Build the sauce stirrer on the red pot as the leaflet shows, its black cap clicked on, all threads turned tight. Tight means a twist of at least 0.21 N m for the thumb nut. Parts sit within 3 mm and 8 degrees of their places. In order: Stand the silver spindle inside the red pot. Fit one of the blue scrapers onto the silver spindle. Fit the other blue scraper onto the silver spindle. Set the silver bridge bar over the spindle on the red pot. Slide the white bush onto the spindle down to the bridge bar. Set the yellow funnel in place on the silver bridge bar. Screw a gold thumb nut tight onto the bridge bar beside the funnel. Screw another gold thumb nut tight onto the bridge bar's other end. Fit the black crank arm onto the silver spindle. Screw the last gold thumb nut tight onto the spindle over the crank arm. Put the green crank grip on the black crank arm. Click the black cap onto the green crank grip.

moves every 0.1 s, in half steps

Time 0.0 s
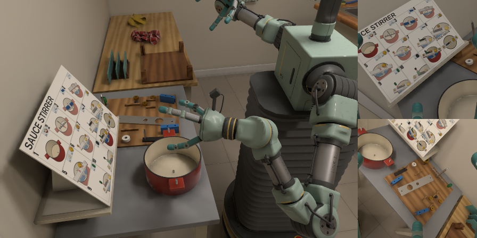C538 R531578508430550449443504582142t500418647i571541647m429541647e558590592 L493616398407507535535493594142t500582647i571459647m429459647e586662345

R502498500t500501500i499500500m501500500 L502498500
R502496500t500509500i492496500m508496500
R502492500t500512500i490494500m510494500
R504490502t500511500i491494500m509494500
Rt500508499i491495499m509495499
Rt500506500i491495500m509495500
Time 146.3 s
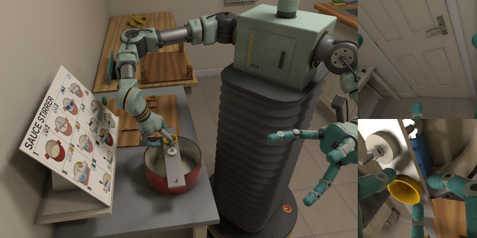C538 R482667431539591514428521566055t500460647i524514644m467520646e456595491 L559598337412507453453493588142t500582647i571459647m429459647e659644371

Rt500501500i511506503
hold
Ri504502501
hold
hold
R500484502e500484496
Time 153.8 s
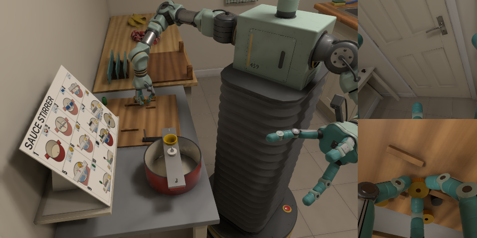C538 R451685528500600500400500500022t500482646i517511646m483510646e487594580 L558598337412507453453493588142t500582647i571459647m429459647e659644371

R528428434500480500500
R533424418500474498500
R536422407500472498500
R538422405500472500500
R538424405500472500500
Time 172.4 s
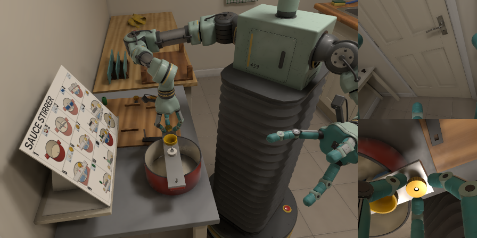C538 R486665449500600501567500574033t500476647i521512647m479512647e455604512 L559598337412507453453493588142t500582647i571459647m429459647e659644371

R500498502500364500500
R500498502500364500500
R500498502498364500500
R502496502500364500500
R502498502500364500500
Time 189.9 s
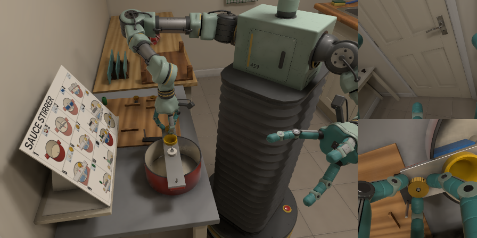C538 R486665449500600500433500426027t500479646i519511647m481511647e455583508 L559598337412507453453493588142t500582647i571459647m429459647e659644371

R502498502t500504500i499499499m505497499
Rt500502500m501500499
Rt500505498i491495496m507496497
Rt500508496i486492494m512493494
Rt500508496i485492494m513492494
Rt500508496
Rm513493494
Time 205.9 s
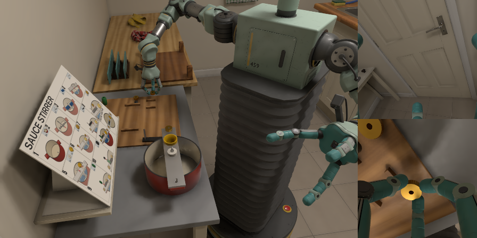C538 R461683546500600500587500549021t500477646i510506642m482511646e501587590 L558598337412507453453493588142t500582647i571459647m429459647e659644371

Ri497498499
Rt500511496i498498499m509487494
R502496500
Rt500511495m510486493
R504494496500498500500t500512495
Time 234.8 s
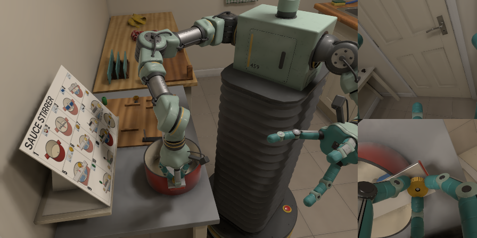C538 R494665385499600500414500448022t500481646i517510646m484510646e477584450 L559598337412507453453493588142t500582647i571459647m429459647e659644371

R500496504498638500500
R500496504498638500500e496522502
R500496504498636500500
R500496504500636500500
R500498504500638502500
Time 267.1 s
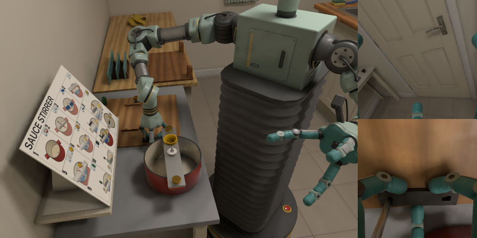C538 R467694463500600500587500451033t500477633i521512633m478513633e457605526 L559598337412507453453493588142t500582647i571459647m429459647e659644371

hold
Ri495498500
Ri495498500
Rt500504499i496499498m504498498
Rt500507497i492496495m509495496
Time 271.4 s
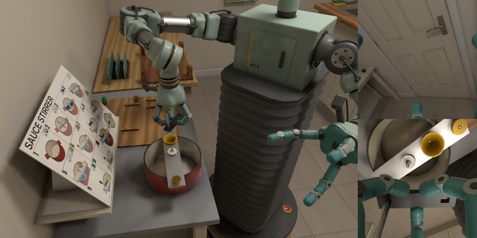C538 R492638420500600500583499556023t500481630i513504630m477512632e460573485 L559598337412507453453493588142t500582647i571459647m429459647e659644371

R522524414498454500500i493499495m513493494
R521534424500452500500
R518544439500452500500
R513560461498454500500i492501495
R507570480498456500500i492503496
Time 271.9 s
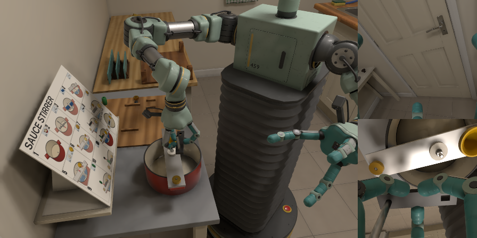C538 R496648405500600501558499581022t500481630i514502629m479513631e465577469 L559598337412507453453493588142t500582647i571459647m429459647e659644371

R502568494498462500500
R500554500498470500500
R500532504498482500500
R500514504m511492493
hold
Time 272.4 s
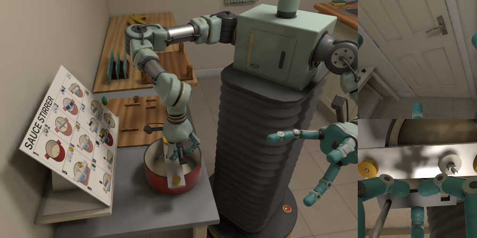C538 R496658405500600500543500590022t500481630i514502629m479513631e466583467 L559598337412507453453493588142t500582647i571459647m429459647e659644371

Ri492504496
hold
hold
Ri492504497m511491494
R500496504
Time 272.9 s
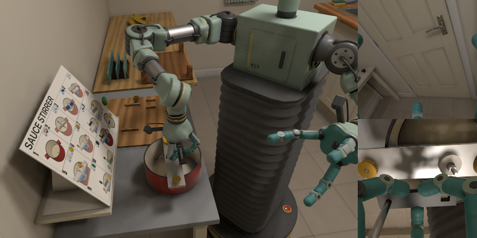C538 R496658405500600500543500590022t500481630i513502629m478512631e466583467 L559598337412507453453493588142t500582647i571459647m429459647e659644371

hold
Rt500504497
R498496504
Ri492505497m511491493
hold
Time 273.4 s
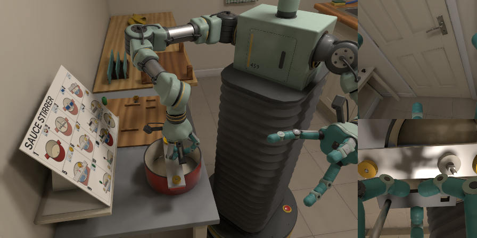C538 R496657405500600500543500590022t500481630i513502629m478512632e465583467 L559598337412507453453493588142t500582647i571459647m429459647e659644371

R500498504
R498498504
R494498506500500502500
R491500509
R489500509500502504500
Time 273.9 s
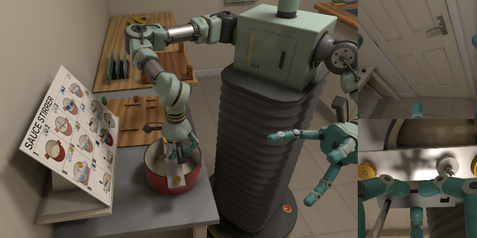C538 R495658405499600500543500590022t500481630i513503629m477512632e465583467 L559598337412507453453493588142t500582647i571459647m429459647e659644371

R489500509500502504500
R489498509
R489498509500500504500
R489500509
R489500509500502504500
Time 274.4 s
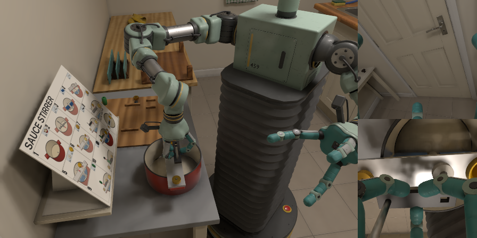C538 R492658407497600501544501590022t500481630i513503629m477512632e465583468 L559598337412507453453493588142t500582647i571459647m429459647e659644371

R489500509
R489498509500502504500
R489498509
R491498509500500504500
R491500509
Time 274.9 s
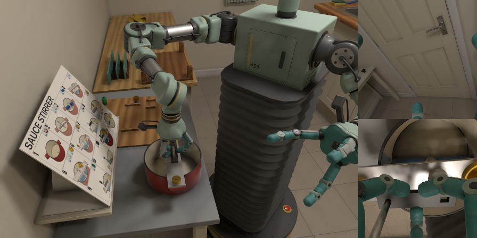C538 R489659408494600501545502589022t500481630i513503629m477512632e464582470 L559598337412507453453493588142t500582647i571459647m429459647e659644371

R492504507i492506498
R496508504500502502500
R498510504
R500510502t500503498i493500495m514494493
R500510502498500500500
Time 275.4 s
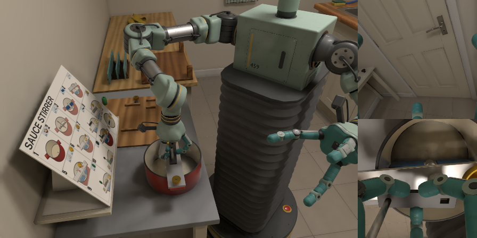C538 R488661408493600501546502589022t500481630i513503629m477512632e464583470 L559598337412507453453493588142t500582647i571459647m429459647e659644371

R500512502
R500512504
R500510504i492502496m511492494
R500510504
R500510504
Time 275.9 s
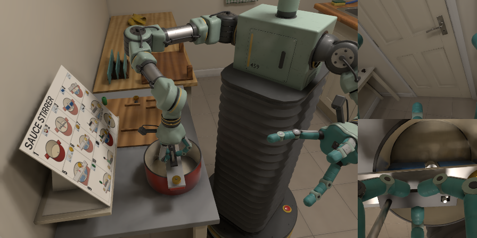C538 R488664408493600501546503589022t500481630i513502629m478513631e464585470 L559598337412507453453493588142t500582647i571459647m429459647e659644371

R500510502
R500510502i492503496m511492494
R500510502
hold
R500498502i493504498m511491494
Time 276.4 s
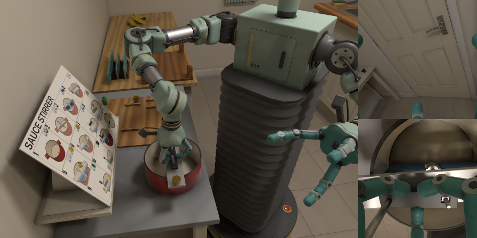C538 R488666408493600501546502589022t500482630i513501628m478513632e464587469 L559598337412507453453493588142t500582647i571459647m429459647e659644371

R500492502
hold
Rm512491493
R500496504
hold
Ri495501497m511492494
Rt500501499i497501499m505496498
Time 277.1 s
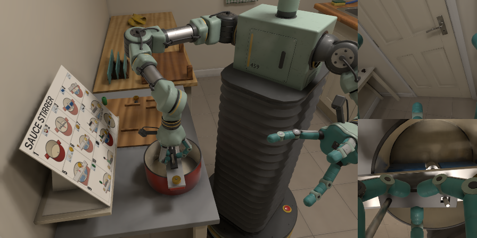C538 R488665408493600501546503589022t500481630i513501629m478512632e464586469 L559598337412507453453493588142t500582647i571459647m429459647e659644371

Rt500499500i500501500m500500501
Rt500498500i502501500m499501500
Rt500497500i503502500m498501499
Rt500496500i504503500m497502499
Rt500492501i511509502m494504503
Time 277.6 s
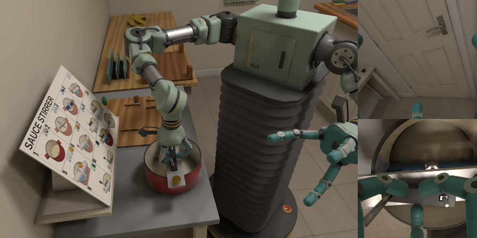C538 R489665408493600501546503589028t500478630i515503629m476514632e464586469 L559598337412507453453493588142t500582647i571459647m429459647e659644371

Rt500493502i510510503m497502501
Rt500495502i508509503m500501500
Rt500497502m502499499
Ri502503501
hold
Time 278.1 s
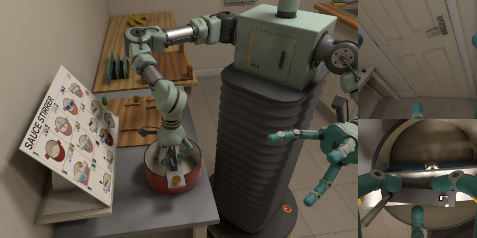C538 R488665408493600501546503589043t500470633i525513632m474515633e464586469 L559598337412507453453493588142t500582647i571459647m429459647e659644371

hold
R500464504
R500436504i500501500
R500436502
hold
R500490504
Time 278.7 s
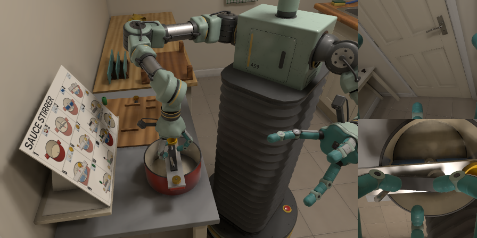C538 R489657408493600500545503589044t500470633i526515632m474515633e464581470 L559598337412507453453493588142t500582647i571459647m429459647e659644371

hold
hold
hold
Rt500494505i506503506m495503505
Rt500483512i520511514m481511514
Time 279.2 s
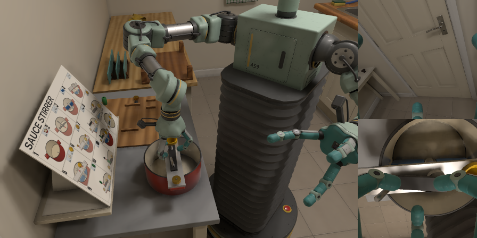C538 R489657408493600501546503589046t500469634i527516634m473516634e464581470 L559598337412507453453493588142t500582647i571459647m429459647e659644371

Rt500464515i531518515m469518515
Rt500459509i535520509m465520509
Rt500468502i524514502
Rt500482498i516509498m484509498
hold
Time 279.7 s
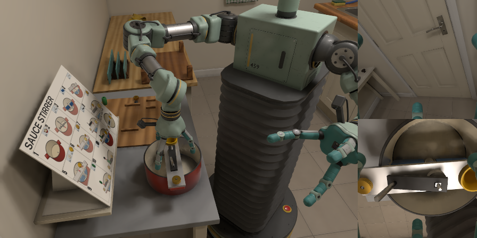C538 R489657408493600501546503589142t500420647i569540648m432539648e464581470 L559598337412507453453493588142t500582647i571459647m429459647e659644371

hold
R500484502t500501499i499499499m501500499
R498472506500498500500t500507500i497498500m503498500
R492462525502494504500t500513500i490494500m510494500
R485462549507486510500t500512500i490494500m510494500
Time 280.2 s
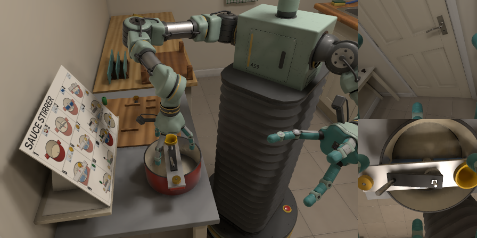C538 R488652410492600501544502590129t500428647i564536647m437536647e464578471 L559598337412507453453493588142t500582647i571459647m429459647e659644371

R475470576511478517500t500508499i491495499m509495499
R468478594513474521500t500505499i491495499m509495499
R463486605516472523500t500504500i490495500m509495500
R463490611518470523500t500505500i489494500m510494500
R463490611522468523500t500507500i489494500m511494500
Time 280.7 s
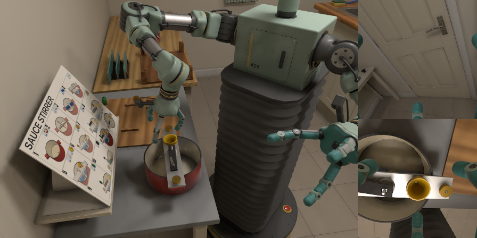C538 R480649431475596508524498597101t500438646i548528647m451528647e461569482 L559598337412507453453493588142t500582647i571459647m429459647e659644371

R463490613524470523500t500508500i490494500m510494500
R461490611523470521500t500508500i490494500m510494500
R459492609523472521500t500508500i490494500m510494500
R457494605523472519500t500508500i490494500m510494500
R453496601523472517500t500509500i490494500m510494500
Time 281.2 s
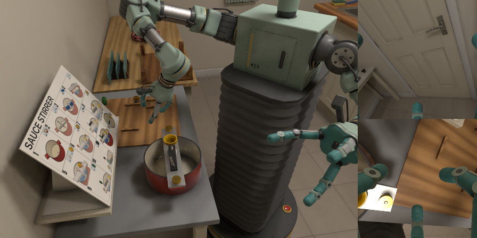C538 R470647455458589517503483599069t500450646i534519647m466520647e460561495 L559598337412507453453493588142t500582647i571459647m429459647e659644371

R448500598523472511500t500512500i490494500m511494500e494490569
R444504596522472507500t500512500i491495500m509495500e488514589
R440510596520472501500t500512500i496498500m505497500e487532611
R440516598518472497500t500512500i497498500m503498500e489552633
R443522604513472491500t500501500i497498499m503498499e500566656
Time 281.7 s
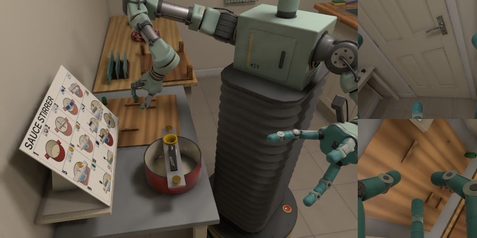C538 R457649476452585520483469593042t500469646i525514647m476514647e458564516 L559598337412507453453493588142t500582647i571459647m429459647e659644371

R449528610513472487500t500504499i490494497m510495497e513584672
R459532615511472483500t500502500i499500500m501500500e534598682
R470536618509470479500t500508498i495497498m506497498e556606683
R480540620504470476500t500501501i504503502m495502502e580606675
R484542619502470474500t500501500i499500500m500499500e595596658
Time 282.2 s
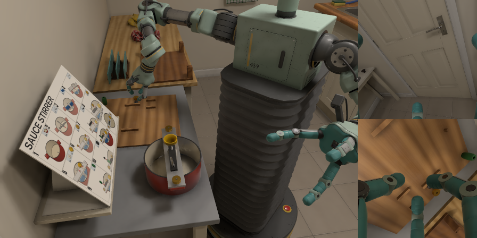C538 R450657501462591515458468585034t500472646i520512646m480512646e467585556 L558598337412507453453493588142t500582647i571459647m429459647e659644371

R486546617502470472500t500500501i504502501m495502501e601576634 Le496504500
R483544613500468472500e597554608
R477544612500468472500i503501501e588534584
R469544608498466472500e574528563
R465544607496466474500
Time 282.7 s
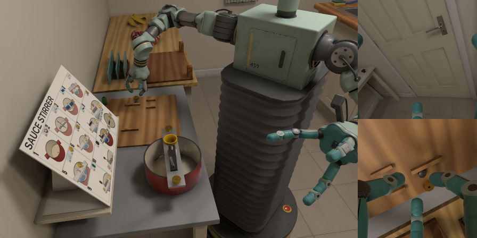C538 R445668525480598508433480572038t500473646i523513647m476513646e488598580 L558598337412507453453493588142t500582647i571459647m429459647e659644371

R463548605496466474500
R464550601494466474500
R466552588494468476500
R478554560493474480500e494504494
R488550531495478484500e483506487
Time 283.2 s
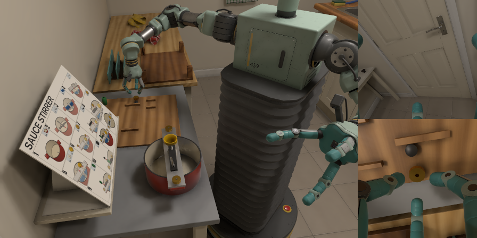C538 R438680543497600501416497555038t500473646i524513647m476513646e493599584 L558598337412507453453493588142t500582647i571459647m429459647e659644371

R499534510
R502516502
hold
hold
hold
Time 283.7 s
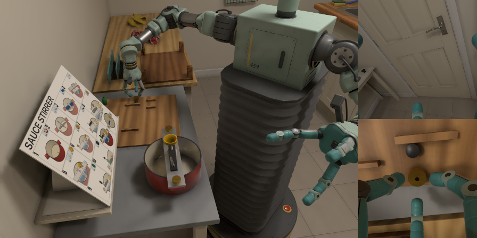C538 R438684544500600500414500551038t500473646i524513647m476513646e491600583 L558598337412507453453493588142t500582647i571459647m429459647e659644371

hold
hold
R502496498
R504496496
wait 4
R502502500
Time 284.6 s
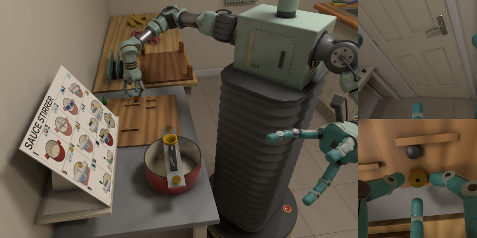C538 R438684543500600500414500551038t500473646i524513647m476513646e491600583 L558598337412507453453493588142t500582647i571459647m429459647e659644371

R502506500
R502510500e492490495
R504510500e492490495
R504510502e492486495
R504510500498500500500e492488495
